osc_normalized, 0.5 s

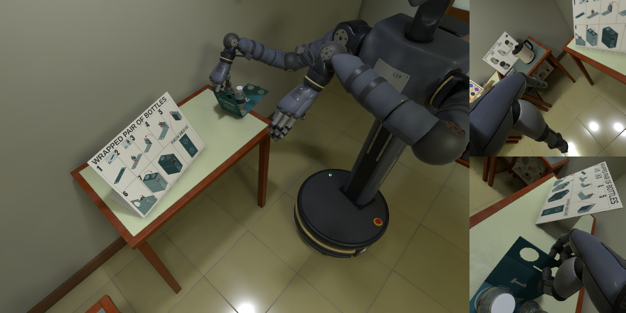R 471 -516 160, -1 0 -100, 92 40 -1, 7, tips 17 32 104, 18 63 105, 6 43 69, -10 40 61, -21 40 55. L 509 -24 382, 0 0 -100, -100 0 0, 96, tips 15 12 123, 21 -106 124, 4 -106 125, -13 -107 122, -28 -104 102. Base. Camera 928 425 981, -29 -56 -78, -86 51 -5

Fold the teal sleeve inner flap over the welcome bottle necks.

[-0.100, -0.050, 0.028, 0.014, -0.017, -0.002, 0.99, 0.004, 0.048, -0.008, 0.005, -0.051, -0.006, 0.000, 0.001, -0.030, 0.001, 0.006, -0.022, -0.007, 0.006, -0.017, 0.000, 0.000, 0.000, 0.000, 0.000, 0.000, -1.00, 0.000, 0.000, 0.000, 0.000, 0.000, 0.000, 0.000, 0.000, 0.000, 0.000, 0.000, 0.000, 0.000, 0.000, 0.000, 0.000, 0.000, 0.000]
